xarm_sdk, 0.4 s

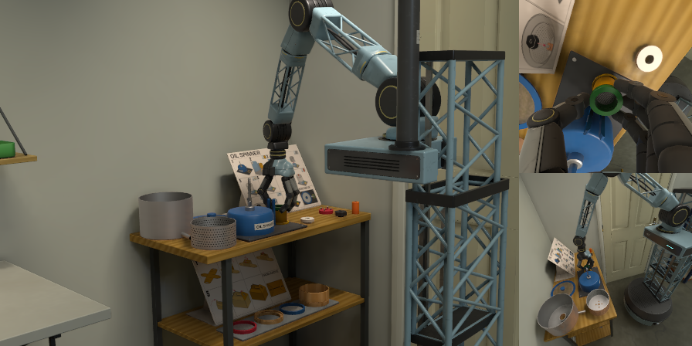R 697 -171 76, 0 -1 -100, -94 -35 1, 52, tips 0 -37 175, 30 22 178, 0 38 178, -30 23 178. Camera -914 1640 569, 68 -72 -15, -73 -68 -2
arm.set_servo_cartesian([696.5, -170.5, 76.0, 179.6, -0.3, -69.7])
arm.set_gripper_position(290)
arm.move_thumb(0.0, -37.2, 175.3)
arm.move_index(30.3, 22.3, 177.7)
arm.move_middle(0.0, 38.1, 177.9)
arm.move_ring(-30.3, 22.9, 177.7)

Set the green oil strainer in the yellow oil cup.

arm.set_servo_cartesian([697.1, -170.8, 72.8, 179.7, -0.3, -69.7])
arm.set_gripper_position(206)
arm.move_thumb(0.0, -20.8, 171.1)
arm.move_index(30.3, 13.3, 175.1)
arm.move_middle(0.0, 26.3, 175.9)
arm.move_ring(-30.3, 13.7, 174.9)
